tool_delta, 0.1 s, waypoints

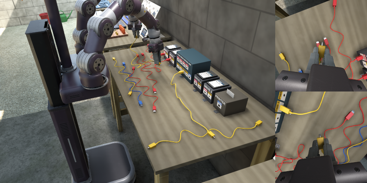R 88 596 1229, 10 99 -9, -57 -1 -82, 16. L -40 559 1615, 8 93 37, 97 1 -25, 16. Base. Camera 732, -3 55 83, 100 6 0

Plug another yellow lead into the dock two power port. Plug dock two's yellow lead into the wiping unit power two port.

R506486506502499483484 L483529505493500518484 B500500500
